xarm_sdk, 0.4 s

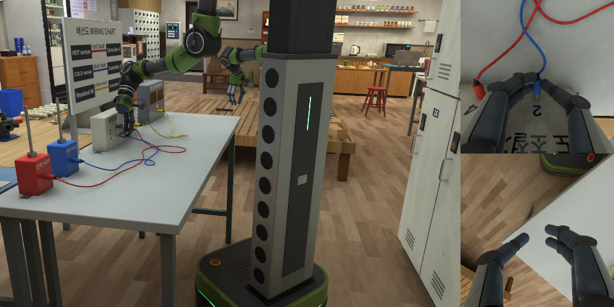R 491 -218 108, 0 0 -100, -20 98 0, 25, tips 0 -22 146, 12 20 147, -12 20 147. L 363 430 55, 2 3 -100, -66 75 1, 6, tips 0 13 145, 12 -9 146, -12 -11 147. Base. Camera -994 957 437, 75 -58 -31, -60 -80 3
right.set_servo_cartesian([491.1, -217.5, 107.7, -179.8, -0.2, -168.5])
right.set_gripper_position(168)
right.move_thumb(0.0, -21.7, 145.6)
right.move_index(11.5, 20.4, 146.8)
right.move_middle(-11.5, 20.3, 146.7)
left.set_servo_cartesian([363.2, 429.7, 55.1, 179.4, 2.2, -138.8])
left.set_gripper_position(39)
left.move_thumb(0.0, 12.5, 145.3)
left.move_index(11.5, -9.2, 146.3)
left.move_middle(-11.5, -11.4, 147.0)
base.move(0.0, 0.0, 0.0)

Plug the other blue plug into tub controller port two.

right.set_servo_cartesian([490.7, -218.5, 107.7, -179.8, -0.1, -168.5])
right.set_gripper_position(166)
right.move_thumb(0.0, -21.8, 145.7)
right.move_index(11.5, 20.1, 146.7)
right.move_middle(-11.5, 20.8, 146.8)
left.set_servo_cartesian([374.8, 441.6, 55.3, 179.9, 1.9, -138.8])
left.set_gripper_position(0)
left.move_thumb(0.0, -11.6, 132.2)
left.move_index(11.5, 8.8, 137.3)
left.move_middle(-11.5, 8.6, 137.0)
base.move(-0.1, -0.2, 0.0)
